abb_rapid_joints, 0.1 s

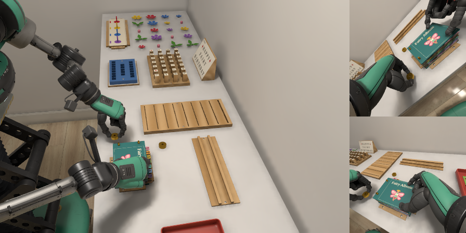R joints 23 78 -35 118 95 -27 26, 460 -188 61, -8 67 -74, 99 12 0, 40, tips 15 9 124, 14 84 125, 6 43 75, -10 40 66, -21 39 60. L joints 46 23 -65 123 13 -98 63, 406 -25 38, -1 -1 -100, -99 14 1, 9, tips 15 -31 124, 15 -64 124, 7 -45 63, -10 -42 56, -22 -42 51. Torso joints 222. Base. Camera 502 -804 719, 10 78 -62, 99 -11 2
T_ROB_R: MoveAbsJ [23.4,78.0,-35.0,117.8,94.9,-27.4,26.2], vmax, fine, tool0;
T_ROB_R: g_MoveTo 39.8;
T_ROB_R: Set_thumb [15.4,8.9,124.1];
T_ROB_R: Set_index [14.4,84.2,124.7];
T_ROB_R: Set_middle [6.3,43.2,74.6];
T_ROB_R: Set_ring [-9.7,40.4,66.1];
T_ROB_R: Set_little [-21.1,39.2,59.8];
T_ROB_L: MoveAbsJ [46.4,22.7,-64.9,123.2,12.8,-97.9,63.4], vmax, fine, tool0;
T_ROB_L: g_MoveTo 8.6;
T_ROB_L: Set_thumb [15.3,-30.7,124.0];
T_ROB_L: Set_index [15.4,-64.0,124.3];
T_ROB_L: Set_middle [6.7,-44.6,62.7];
T_ROB_L: Set_ring [-10.0,-42.3,56.2];
T_ROB_L: Set_little [-21.8,-41.7,51.0];
Set_torso [222.0];
Set_base [0.0,0.0,0.0];

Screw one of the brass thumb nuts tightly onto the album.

T_ROB_R: MoveAbsJ [23.2,77.6,-35.4,117.4,94.4,-27.3,26.0], vmax, fine, tool0;
T_ROB_R: g_MoveTo 40.6;
T_ROB_R: Set_thumb [10.2,9.2,123.7];
T_ROB_R: Set_index [13.6,86.0,124.9];
T_ROB_R: Set_middle [6.3,43.2,74.7];
T_ROB_R: Set_ring [-9.8,40.9,66.2];
T_ROB_R: Set_little [-21.1,39.7,59.7];
T_ROB_L: MoveAbsJ [49.8,20.0,-62.2,124.0,16.7,-102.2,61.1], vmax, fine, tool0;
T_ROB_L: g_MoveTo 0.0;
T_ROB_L: Set_thumb [16.1,-42.6,120.8];
T_ROB_L: Set_index [16.9,-53.8,121.4];
T_ROB_L: Set_middle [6.7,-44.6,62.6];
T_ROB_L: Set_ring [-10.1,-42.4,56.0];
T_ROB_L: Set_little [-21.4,-41.7,51.0];
